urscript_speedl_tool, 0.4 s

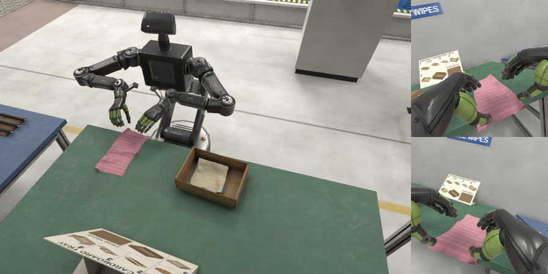R -442 941 990, 30 76 -57, -27 -51 -82, 50, tips 15 14 124, 21 79 125, 4 80 125, -12 79 121, -27 82 109. L -348 944 962, -58 77 -28, 27 50 82, 70, tips 15 -4 124, 21 -88 125, 4 -90 125, -12 -90 122, -27 -88 109. Base. Camera 1014, -1 73 68, 100 2 0

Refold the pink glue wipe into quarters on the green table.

speedl(in_tool([-0.001, -0.039, 0.013, -0.42, 0.01, -0.22]), a=5) # right
rq_move(121) # right
set_thumb([0.000, 0.000, 0.000]) # right
set_index([0.000, 0.000, 0.000]) # right
set_middle([0.000, 0.000, 0.000]) # right
set_ring([0.000, 0.000, 0.000]) # right
set_little([0.000, 0.000, 0.000]) # right
speedl(in_tool([0.001, 0.040, 0.009, 0.42, 0.01, 0.22]), a=5) # left
rq_move(117) # left
set_thumb([0.000, -0.015, 0.001]) # left
set_index([0.000, 0.008, 0.000]) # left
set_middle([0.000, 0.014, 0.001]) # left
set_ring([0.000, 0.014, 0.000]) # left
set_little([0.000, 0.003, 0.000]) # left
set_base([0.000, 0.000, 0.000])
